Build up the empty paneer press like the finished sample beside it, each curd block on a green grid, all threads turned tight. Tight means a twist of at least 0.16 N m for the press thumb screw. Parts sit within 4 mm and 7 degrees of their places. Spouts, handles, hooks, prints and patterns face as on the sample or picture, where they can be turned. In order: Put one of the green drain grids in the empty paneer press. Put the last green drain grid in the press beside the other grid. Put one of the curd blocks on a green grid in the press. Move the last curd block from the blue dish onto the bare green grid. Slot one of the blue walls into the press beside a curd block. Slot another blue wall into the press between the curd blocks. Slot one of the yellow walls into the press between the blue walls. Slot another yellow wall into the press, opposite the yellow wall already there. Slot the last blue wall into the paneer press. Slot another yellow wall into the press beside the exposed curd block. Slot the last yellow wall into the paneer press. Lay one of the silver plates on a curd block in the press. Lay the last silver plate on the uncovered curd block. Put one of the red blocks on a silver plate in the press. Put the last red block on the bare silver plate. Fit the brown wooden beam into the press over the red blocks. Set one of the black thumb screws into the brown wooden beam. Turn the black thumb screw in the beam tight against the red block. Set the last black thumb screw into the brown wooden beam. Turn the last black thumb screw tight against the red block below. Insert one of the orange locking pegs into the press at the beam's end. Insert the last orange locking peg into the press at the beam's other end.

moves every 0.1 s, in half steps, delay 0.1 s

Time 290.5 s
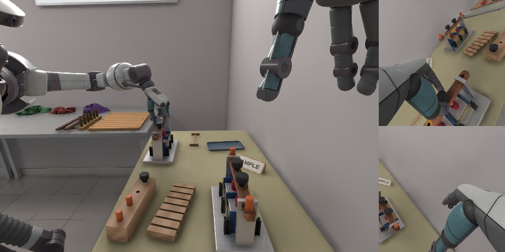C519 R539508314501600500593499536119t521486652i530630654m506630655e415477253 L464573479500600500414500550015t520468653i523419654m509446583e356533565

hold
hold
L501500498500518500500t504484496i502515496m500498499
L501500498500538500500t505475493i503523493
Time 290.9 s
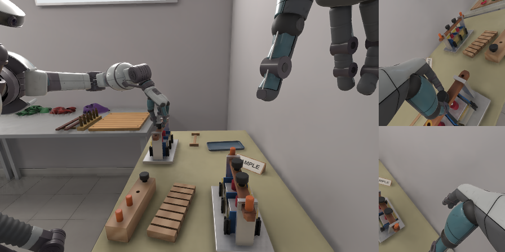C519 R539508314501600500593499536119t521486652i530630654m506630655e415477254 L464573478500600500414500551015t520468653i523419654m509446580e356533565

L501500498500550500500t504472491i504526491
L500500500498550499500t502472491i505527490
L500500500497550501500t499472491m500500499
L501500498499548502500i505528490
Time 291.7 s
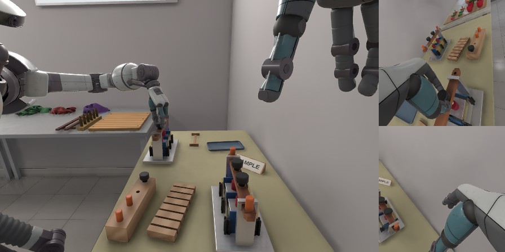C519 R539508314501600500593499537119t521486652i530630654m506630655e415477253 L464573478500600500435500576014t524466653i523419655m509444578e358535564

hold
L503500499500504500500
L500500500500522500500
L500500500500538500500
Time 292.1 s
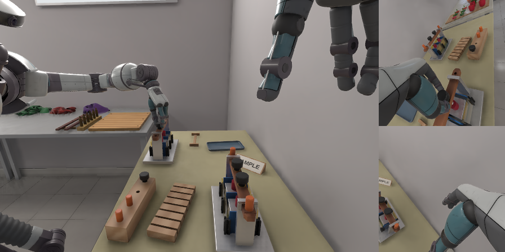C519 R539508314501600500593499536119t521486652i530630654m506630655e415477254 L464573478500600500436500577014t524466653i523419655m509444578e359536564

L502500501500546500500
L502500501500546500500t495474491e532504488
L500500500500488500500
Lt489474491i505529489
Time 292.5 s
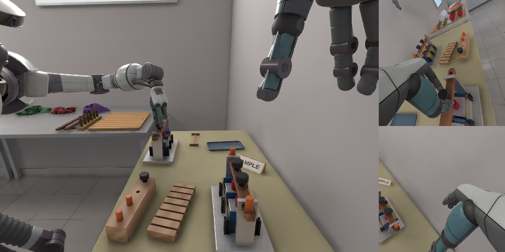C519 R539508314501600500593499536119t521486652i530630654m506630655e415477253 L465573478501600500460500591014t531465653i523419655m509444578e362536562

hold
Li505528490
hold
hold
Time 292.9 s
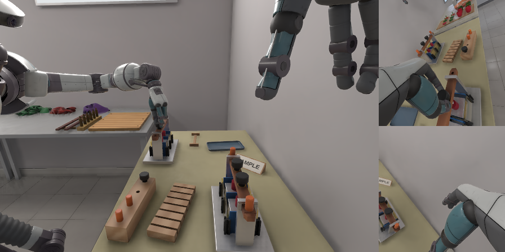C519 R539507314501600500593499536119t521486652i530630654m506630655e415477253 L464573478501600500446500584014t526466653i523418655m509444578e361536563

L501500503
Lt495484496i503518495
Lt499497499i500503499
Lt500501500i500499500
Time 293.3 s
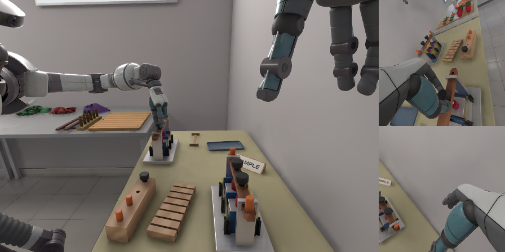C519 R539508314501600500593499536119t521486652i530630654m506630655e415477254 L464573479501600500446500584014t526466653i523418655m509444578e360536563

hold
Lt499501500
Li500499500
Lt499504500i500496500
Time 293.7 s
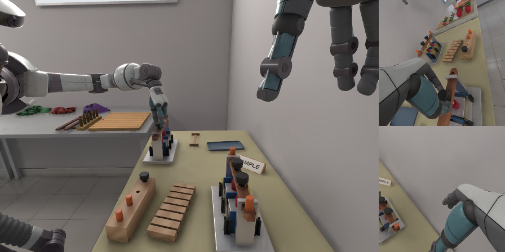C519 R539508314501600500593499536119t521486652i530630654m506630655e415477254 L465573479501600500446500584017t527468653i523416655m509444578e360536563

Lt496507500i499493500m500501506
Lt495507500m500502509
Lt496503500i499497500m500501510
Lm500500507
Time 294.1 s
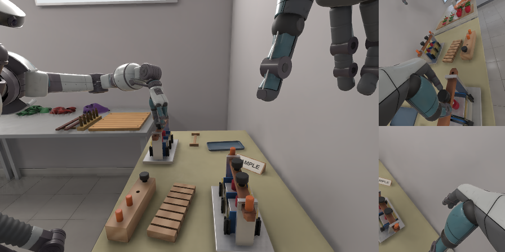C519 R539508314501600500593499536119t521486652i530630654m506630655e415477254 L465573479501600500447500585027t523475653i522409655m509446586e361536563

Lm500499505
hold
Lt499500500m500500502
hold
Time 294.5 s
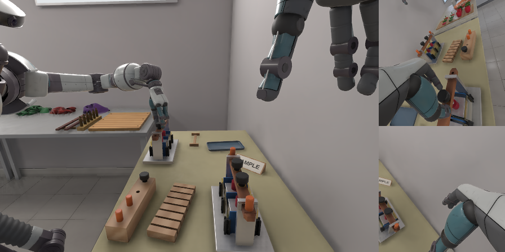C519 R539508314501600500593499536119t521486652i530630654m506630655e415477254 L465573479501600500447500585027t522475653i522409655m509446592e360536563

hold
L500488500
L500472500t500501500
L500450491
L499438477
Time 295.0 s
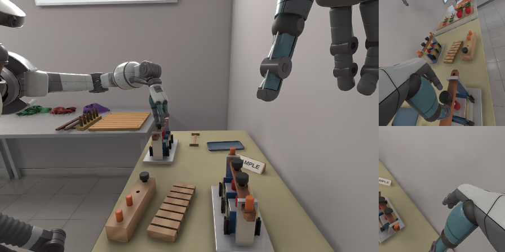C519 R539508314501600500593499536119t521486652i530630654m506630655e415477254 L465567478501600500446500584027t521475653i522409655m509446592e361534563

L500444447
L499464419
L498496401e557496477
L498520396e558502473
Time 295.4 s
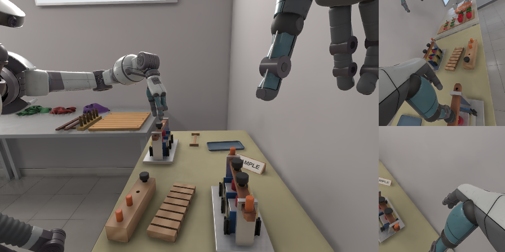C519 R539508314501600500593499536119t521486652i530630654m506630655e415477254 L464560464501600500447500585028t521475653i522409655m509446592e371532560

L497534395e558512470
L497538395e560520467
L497536395e563516462
L497536398499498502500
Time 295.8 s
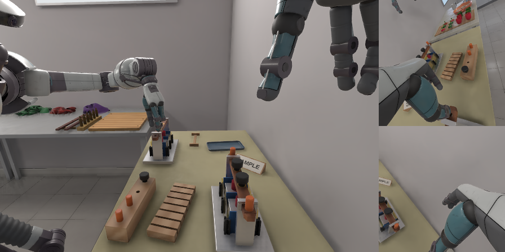C519 R539508314501600500593499536119t521486652i530630654m506630655e415477254 L464567443500600501446500584028t521475653i522409655m509446592e383534553

L497534398
L498536396
L497536395
L496538400e562520445
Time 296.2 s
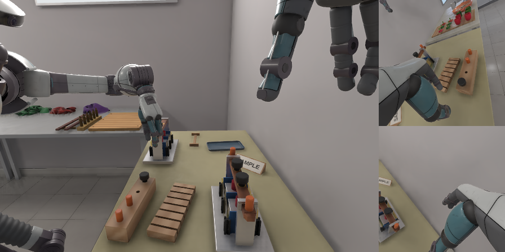C519 R539508314501600500593499536119t521486652i530630654m506630655e415477254 L464574422499600500446499584028t521475653i522409655m509446592e397539543

L497538416e550520452
L498540435e536524460
L498536462e518524476
L498532483e505518491
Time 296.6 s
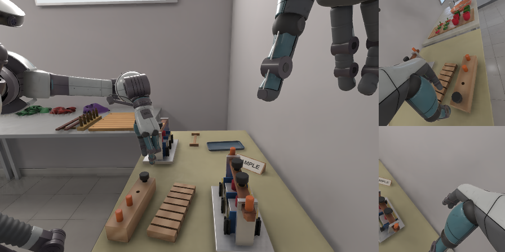C519 R539508313501600500593499536119t521486652i530630654m506630655e415477253 L463582408499600501446499584028t521475653i522409655m509446592e406543534

L499518497
hold
hold
hold
L494512494
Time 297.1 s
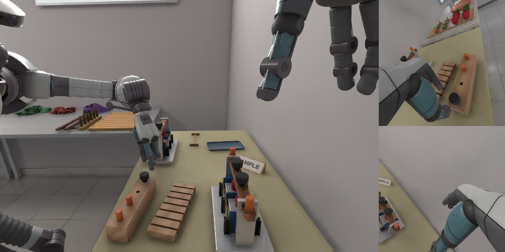C519 R539508314501600500593499536119t521486652i530630654m506630655e415477253 L463584408500600500446500584028t521475653i522409655m509446592e405544534

L487524490
L481536489501498498500
L483540490
L488540493
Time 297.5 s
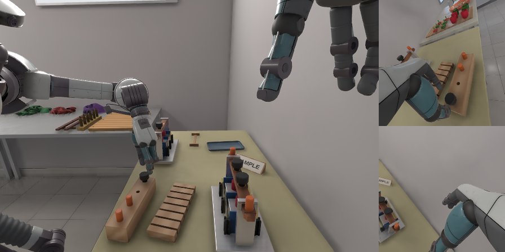C519 R539508314501600500593499536119t521486652i530630654m506630655e415477253 L461589406500600501445500584028t521475653i522409655m509446592e405548533

L497532496t500498500i500503500
L502520501t500494500i501506500
L500510500t500491500i501509500
L500504500t500489500i501511500
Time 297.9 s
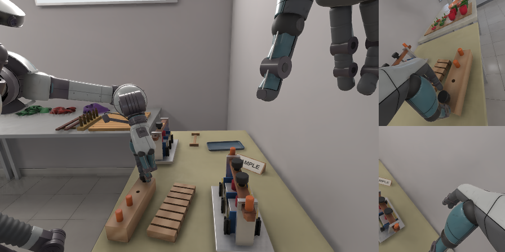C519 R539508314501600500593499536119t521486652i530630654m506630655e415477253 L460595405500600501445500583024t522473653i522412655m509446592e404551533

Lt500489500i501506500
L500502500t500499499i500503499
Lt500495498i501508498m500500498
Lt501490497i502513496m500501496
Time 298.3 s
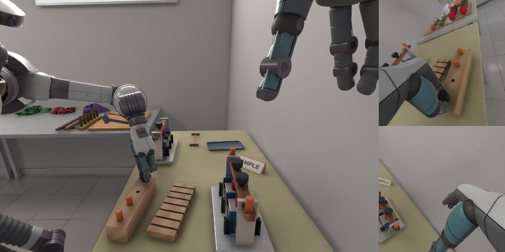C519 R539508314501600500593499536119t521486652i530630654m506630655e415477253 L460595406500600501445500583016t521468654i523417655m509446592e404551533

Lt501488497i502513496
Lt501486497i502514497m500500496
L500494500i502513497m500500496
L500482500m500500496
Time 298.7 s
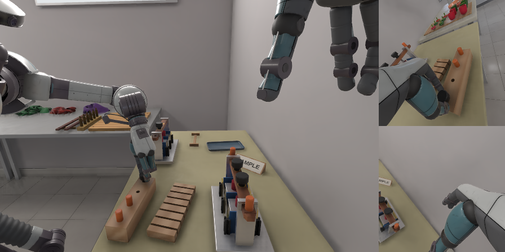C519 R539508314501600500593499536119t521486652i530630654m506630655e415477253 L460596405500600501445500583015t521467653i523419655m509447588e404551533

L500468500t502486497m500500496
L498458499e507472504
L500452500m500500496e510466503
L500450500
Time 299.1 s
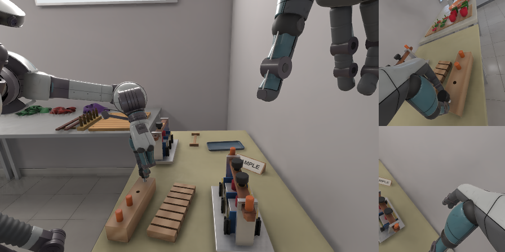C519 R539508314501600500593499536119t521486652i530630654m506630655e415477253 L460589405501600500445500583015t521467653i523419655m509446583e405546533

L500444504500498500500
L501432514500496500500m500499498
L503426536500486500500
L503430564499476502500
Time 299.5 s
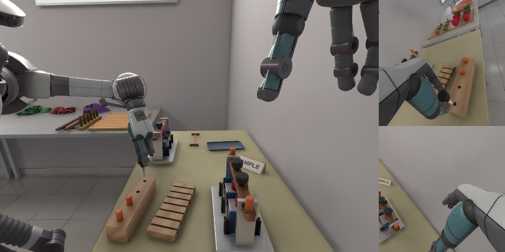C519 R539508314501600500593499536119t521486652i530630654m506630655e415477253 L460577407501600500443500582015t521467653i523419655m509446580e405539535

L505440585499468502500e449458554
L506452597500464500500e440462558
L506460597500462500500e438468555
L507468598500460500500e435476551
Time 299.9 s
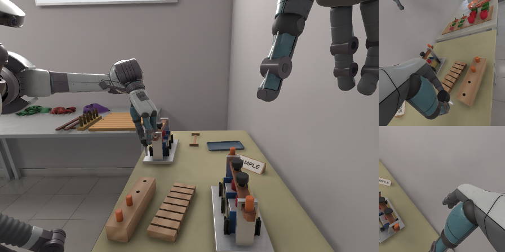C519 R539507314501600500593499537119t521486652i530630654m506630655e415477253 L461566422500600500429501570015t521467653i523419655m509445579e397533544

L507464598500460500500
L506466600502462501500
L505466599502462501500
L507464598502462501500
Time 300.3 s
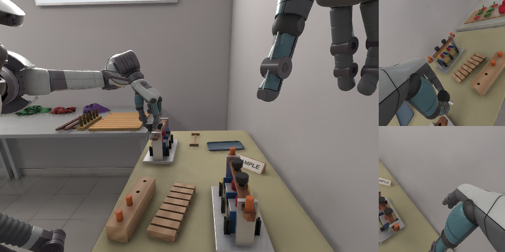C519 R539508314501600500593499536119t521486652i530630654m506630655e415477253 L462559444500600499411500545015t521467653i523419655m509445579e381528555

L507464598503460499500e447472530
L507464598502460501500e448470528
L506464597500462500500e448470524
L506464597500462500500
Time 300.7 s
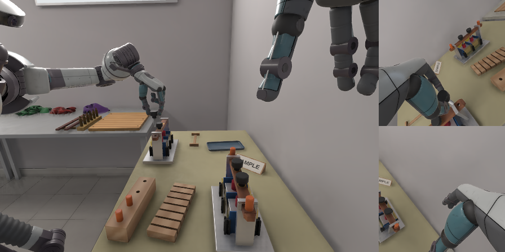C519 R539508314501600500593499536119t521486652i530630654m506630655e415477253 L463552461500600500402500522015t521467653i523419655m509445579e372524560

L507468598503462499500
L507474598502462501500
L508492596502462501500
L506520592502464501500e458500513
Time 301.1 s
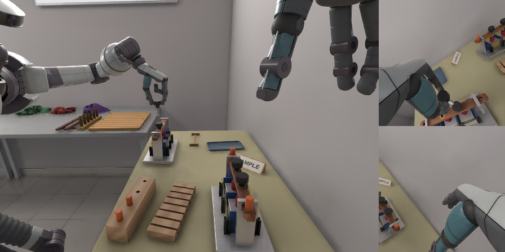C519 R539508314501600500593499536119t521486652i530630654m506630655e415477253 L464545484500600499400500493015t521467653i523419655m509445579e360521564

L505550574503470499500
L502566549503480499500
L502568522
L502552508500496500500
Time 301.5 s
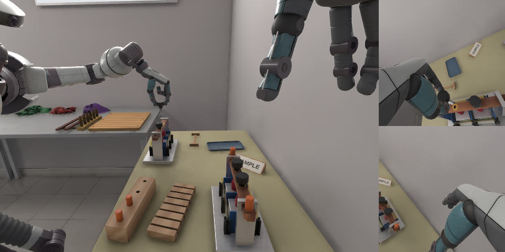C519 R539508314501600500593499536119t521486652i530630654m506630655e415477253 L465555497500600500403500474015t521467653i523419655m509445579e354525566

L502530501
L500512500
hold
hold
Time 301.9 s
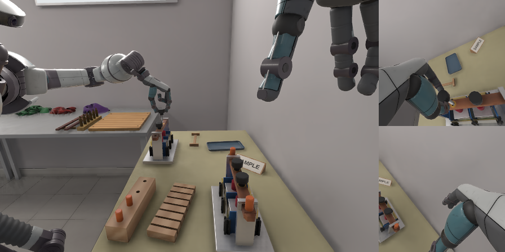C519 R539508314501600500593499536119t521486652i530630654m506630655e415477253 L465561498500600500404500473015t521467653i523419655m509445579e353527566

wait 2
L502504501
L501508503
L501512503
L502512501
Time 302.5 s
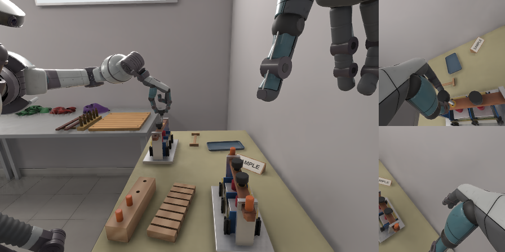C519 R539508314501600500593499536119t521486652i530630654m506630655e415477253 L465562498500600500404500473015t521467653i523419655m509445579e353527566

L501512498
L499512497
L499512497
L499512497
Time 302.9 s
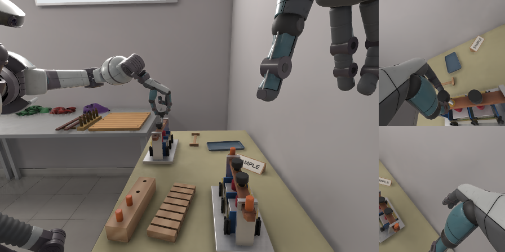C519 R539508314501600500593499536119t521486652i530630654m506630655e415477253 L465564498500600500404500474015t521467653i523419655m509445579e353528566

L498512499
L498514499
L500514500e497498501
L500512500
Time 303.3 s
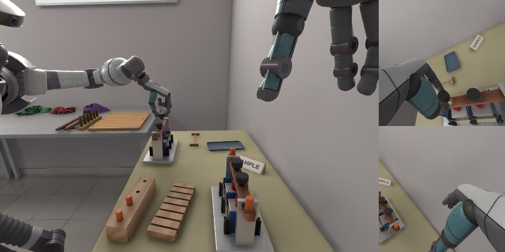C519 R539508314501600500593499536119t521486652i530630654m506630655e415477253 L465566498500600500404500474015t521467653i523419655m509445579e353529566

L500510500t503486497m500499499
L500512500
L500512500
L500512500
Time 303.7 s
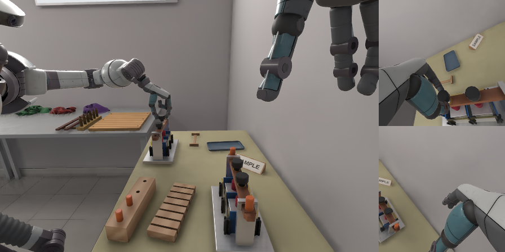C519 R539508314501600500593499536119t521486652i530630654m506630655e415477253 L465569497500600500404500473015t522467653i523419655m509444578e352530566

hold
hold
hold
L502500501500536500500
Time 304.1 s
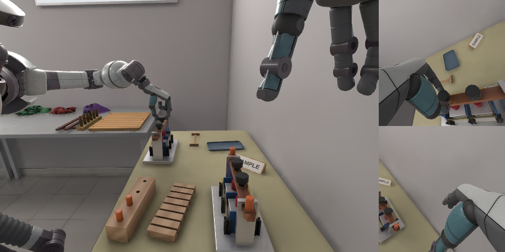C519 R539508314501600500593499536119t521486652i530630654m506630655e415477253 L465570497500600500404500473015t523467653i523419655m509444578e352530566

L502500501500570500500e460482510
L503500504500586500500
L503500504498586499500
L503500504498586499500t499487497
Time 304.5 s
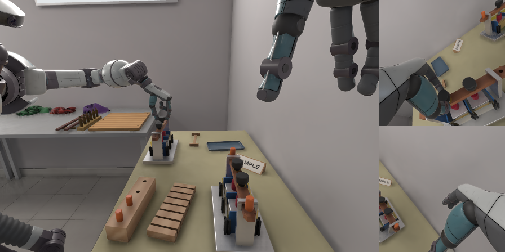C519 R539508314501600500593499536119t521486652i530630654m506630655e415477253 L465570497500600501402500518015t524467653i523419655m509444578e346528568

L503500502498584499500
L503500499498584499500e524504495
L503500499499586502500
L503500499499590502500
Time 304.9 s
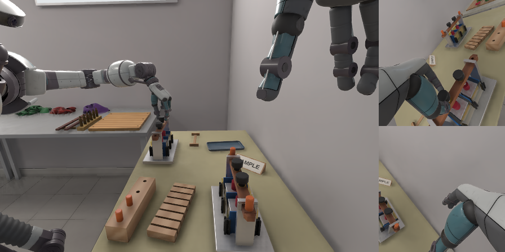C519 R539508314501600500593499536119t521486652i530630654m506630655e415477254 L466570498501600501428500569015t523467653i523419655m509444578e350529567

L502500497499594502500
L500500496499600502500
L500500496499606502500e598510463
L500500496501608503500e604496457
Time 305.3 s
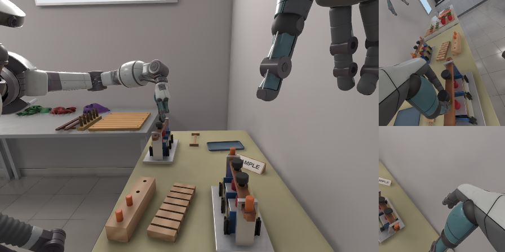C519 R539508314501600500593499536119t521486652i530630654m506630655e415477254 L466571497501600500476500597015t523467653i523419655m509444578e360533564

L500500496502610501500t499491498i501510498e603484454
L498500495503610502500t500497499i501503499
L497500496503600504500t500501500i500499500e584474455
L498500499503562504500e552468472
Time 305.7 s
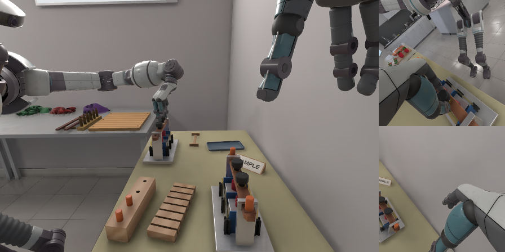C519 R539508314501600500593499536119t521486652i530630654m506630655e415477254 L465571497502600499556499583017t523468653i523418655m509444578e384531553

L498498503501514503500i500499500
L497500505502454501500t500501500i500499500e465488522
L497500505502408501500t500503500i500497500
L498500503500384500500t499506500i499493500m500501505
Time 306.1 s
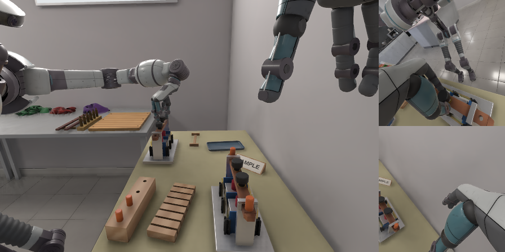C519 R539508313501600500593499536119t521486652i530630654m506630655e415477253 L465571497500600501553499584019t523470653i523416655m509444578e379527556

L499500502498380499500t499504500m500501507
L499498502497384496500t498501500i499497500m500500507
L500498500497388496500t499499500m499500508e394488539
L498500499497398496500i500501500m499500507
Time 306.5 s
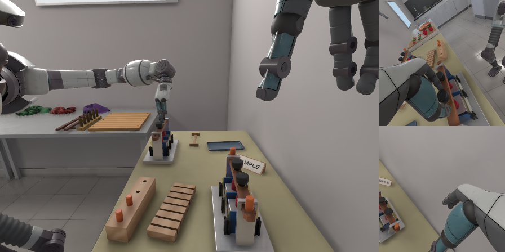C519 R539508314501600500593499537119t521486652i530630654m506630655e415477253 L465571497499600501485498599026t522474653i522410655m509445585e363528563

L500498500497408496500m500500503
L499498502497414496500m500500503
L499498502499418497500e452480512
L498498499499420497500
